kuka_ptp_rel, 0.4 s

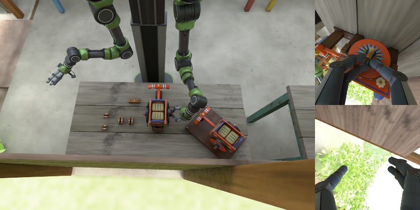R joints 64 -13 132 4 -70 -43, 354 -613 255, 81 -58 -13, 37 31 88, 93, tips 0 -56 146, 12 55 147, -12 55 147. L joints 14 8 105 33 -90 -163, 506 180 132, -22 -64 -74, 94 6 -33, 5, tips 0 14 144, 12 -14 147, -12 -3 143. Torso joints 670. Base. Camera 882 108 1302, -35 -3 -94, -3 100 -2

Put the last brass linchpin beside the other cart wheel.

R: PTP_REL {A1 -5.44, A2 -1.26, A3 0.04, A4 2.83, A5 -0.34, A6 -13.30}
R: GRIP(57.1)
R: SET_thumb({thumb_x 0.0, thumb_y 14.5, thumb_z -0.1})
R: SET_index({index_x 0.0, index_y -14.5, index_z -0.2})
R: SET_middle({middle_x 0.0, middle_y -14.4, middle_z -0.2})
L: PTP_REL {A1 5.71, A2 -3.80, A3 13.37, A4 -4.86, A5 -3.50, A6 9.40}
L: GRIP(16.6)
L: SET_thumb({thumb_x 0.0, thumb_y 0.2, thumb_z 1.0})
L: SET_index({index_x 0.0, index_y -1.0, index_z 0.0})
L: SET_middle({middle_x 0.0, middle_y -7.7, middle_z 2.6})
